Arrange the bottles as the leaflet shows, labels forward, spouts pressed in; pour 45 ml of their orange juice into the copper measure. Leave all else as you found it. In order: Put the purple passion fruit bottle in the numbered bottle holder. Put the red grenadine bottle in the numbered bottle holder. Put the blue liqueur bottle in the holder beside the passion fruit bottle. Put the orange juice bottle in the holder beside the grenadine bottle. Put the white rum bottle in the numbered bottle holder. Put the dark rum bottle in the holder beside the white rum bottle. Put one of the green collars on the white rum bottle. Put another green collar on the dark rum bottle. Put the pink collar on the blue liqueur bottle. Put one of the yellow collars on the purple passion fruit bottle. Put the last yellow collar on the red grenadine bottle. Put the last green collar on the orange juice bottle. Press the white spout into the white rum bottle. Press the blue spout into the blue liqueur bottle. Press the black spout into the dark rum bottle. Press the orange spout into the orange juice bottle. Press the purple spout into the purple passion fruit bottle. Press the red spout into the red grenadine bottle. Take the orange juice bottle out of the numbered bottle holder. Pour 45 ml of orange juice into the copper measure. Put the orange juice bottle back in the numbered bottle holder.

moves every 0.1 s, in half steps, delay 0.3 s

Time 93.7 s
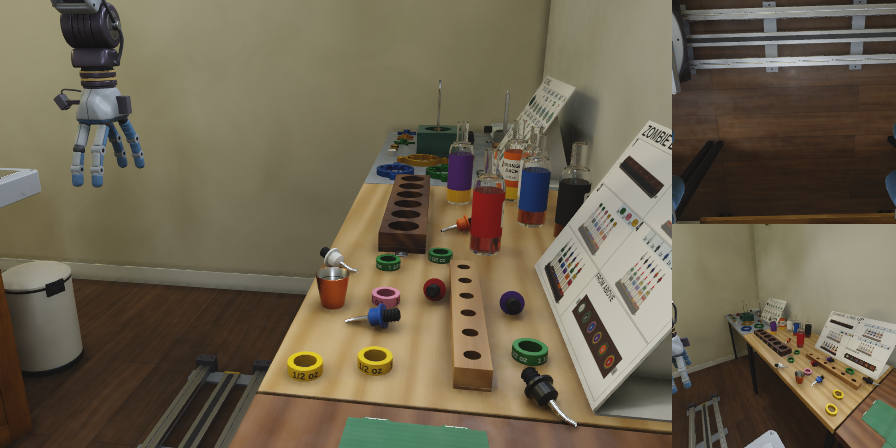C518 R395558513500600499519501598126t518426647i518574647m482574647r482426647e390427449

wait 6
R512498497500502500500t500502500i500498500m500498500r500502500
R529494491500506500500t500506500i500494500m500494500r500506500
R559490481500514500500t500509500i500491500m500491500r500509500
R582484473500520500500t500510500i500490500m500490500r500510500
R610480464500524500500t500509500i500490500m500490500r500510500
R627478459500528500500t500507500i500490500m500490500r500510500
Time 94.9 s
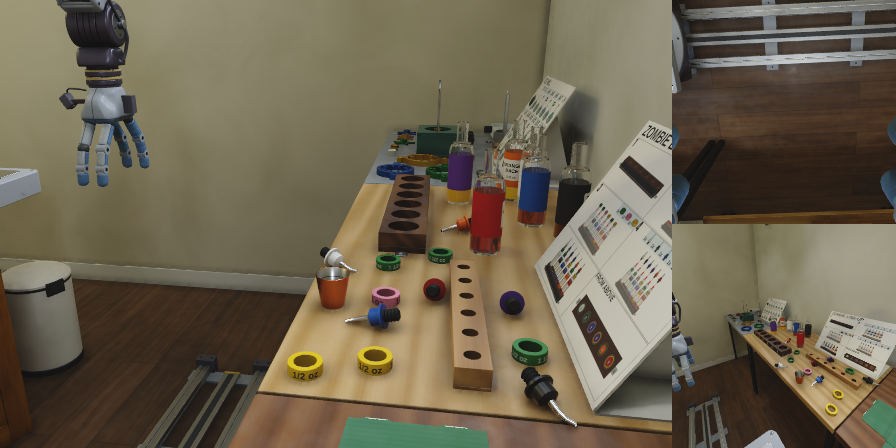C518 R401557511500600499523501597119t518432647i518567647m482567647r482433647e393425447

R633476456500530500500t500505500i500490500m500490500r500510500
R631476452500530500500t500505500i500489500m500489500r500511500
R625474448498530499500t500506500i500489500m500489500r500511500
R620474441498532499500t500508500i500489500m500489500r500511500
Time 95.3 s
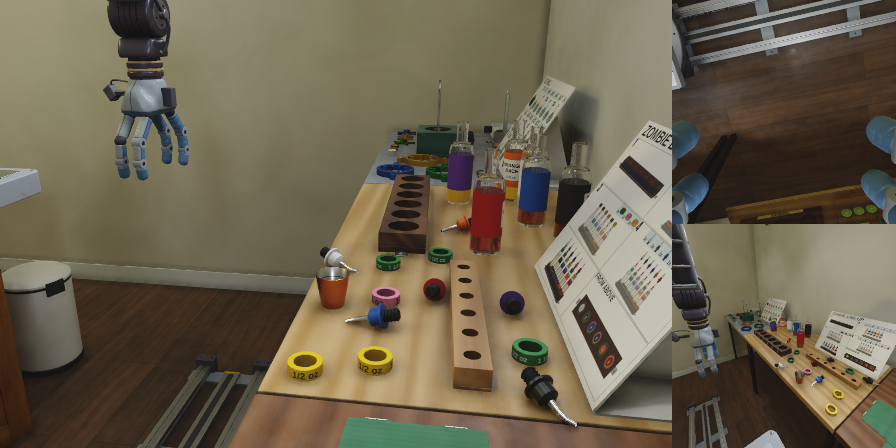C518 R425553503499600500541500591096t518443647i518555647m482555647r482445647e407421442

R611474433498532499500t500508500i500490500m500490500r500510500
R605472428500532500500t500508500i500496500m500496500r500504500
R597470422500532500500t500508500i500497500m500497500r500503500
R590472414498532499500t500498500r500502500
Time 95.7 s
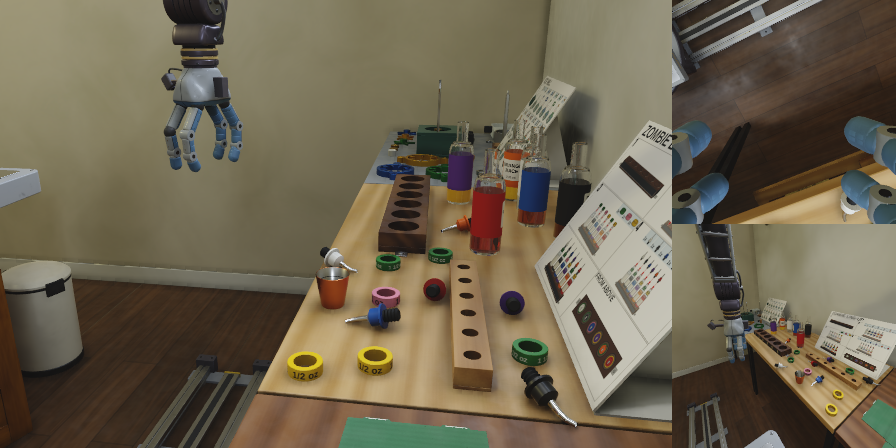C518 R449547492499600499560501580074t518452647i518541647m482541647r482459647e420417433

R581470406500532497500t500507499i500483497m500483497r500517497
R575470401500534497500t500501500i500499500m500499500r500501500
R565468394500534500500t500504500i500503500m500503500r500497500
R560470388499534502500t500502500i500507501m500507501r500493501
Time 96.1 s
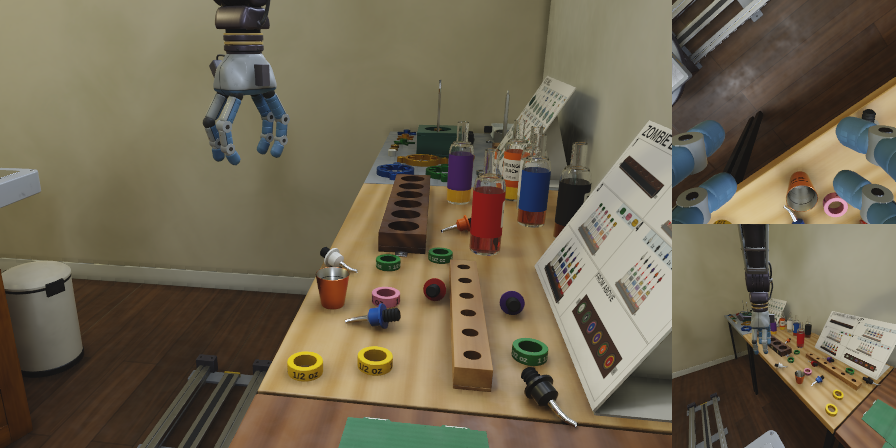C518 R468542475500600500576501565063t518457647i518535647m482535647r482465647e429411422

R551468379498534499500
R545468374498534499500
R537466368498534499500r500499500
R536466366500536500500
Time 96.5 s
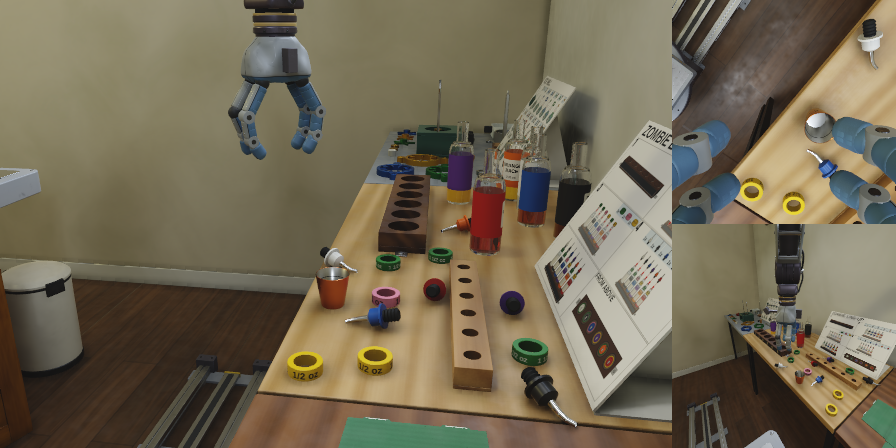C518 R480535452500600500590500545060t518461647i518537647m482537647r482463647e433404408

R532466365500536500500
R533466363497536500500
R530466364497534500500
R532466365498534499500
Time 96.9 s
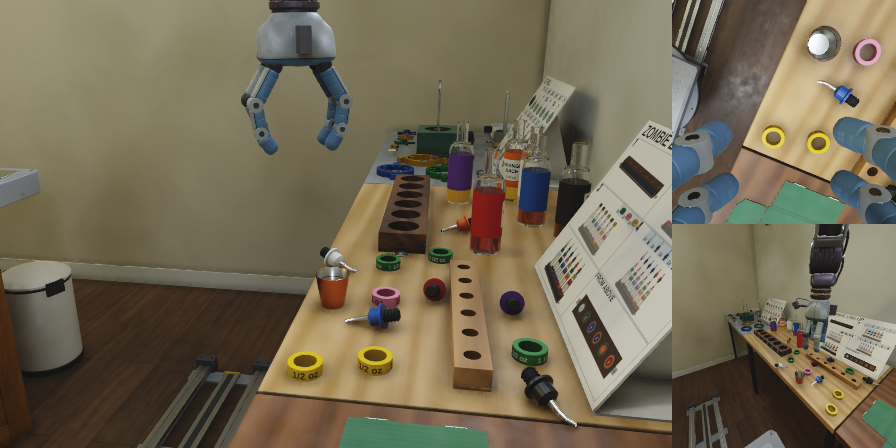C518 R488528425500600501598500521060t518462647i518537647m482537647r482462647e434396391

R528470380500532500500
R524476399499526502500
R517482429497518500500
R511488454498512499500
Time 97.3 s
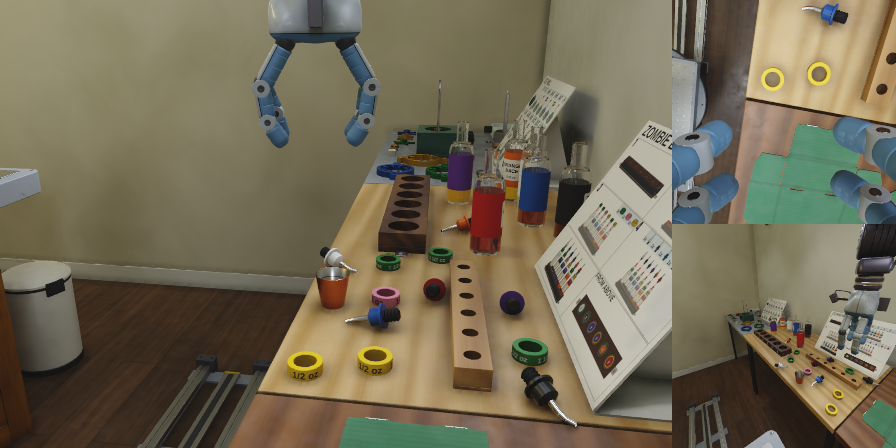C518 R494522399500600501600500497060t518462647i518537647m482537647r482462647e432391376

R505494479
hold
hold
hold
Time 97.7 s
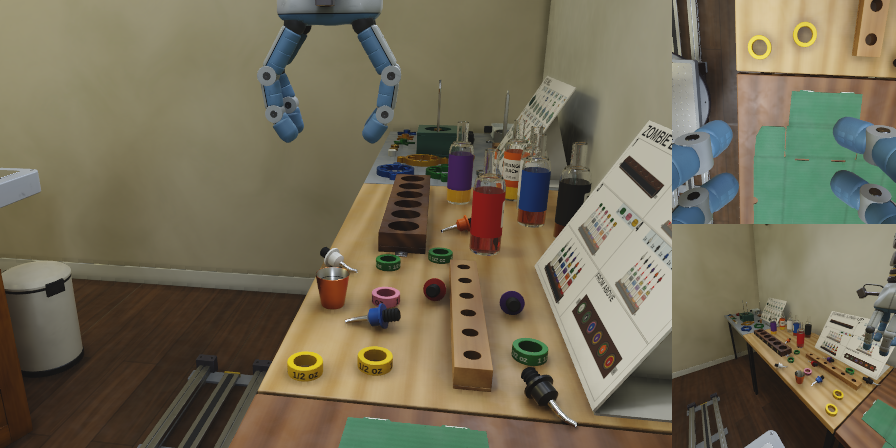C518 R496519388500600501599500488060t518462647i518537647m482537647r482462647e431390371

hold
hold
Re498502499
Re497504498
Re495506496
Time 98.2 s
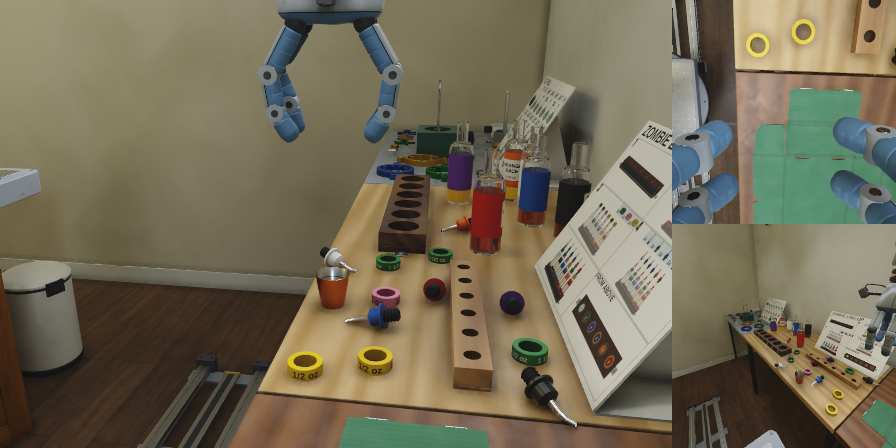C518 R496519388500600500599500488060t518462647i518537647m482537647r482462647e431390371

R497498500e494506495
Re492506494
Re493508492
Re491512491
